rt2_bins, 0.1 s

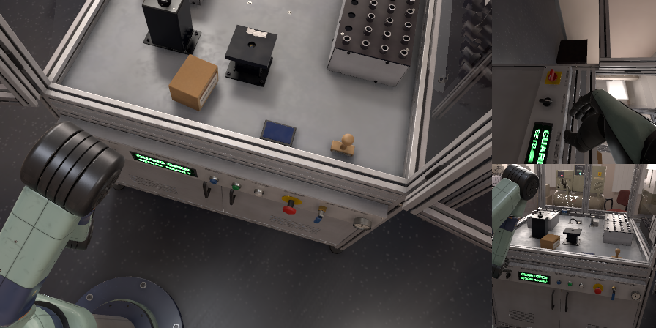R 448 45 724, 73 -26 -63, 45 88 17, 29, tips 15 25 124, 21 69 125, 4 70 126, -12 70 122, -27 72 109. Camera 167 -399 1683, 39 8 -92, 28 -96 3

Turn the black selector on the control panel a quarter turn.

0 130 134 116 117 120 135 177 128 128 128 128 128 128 128 128 128 128 128 128 128 128 128
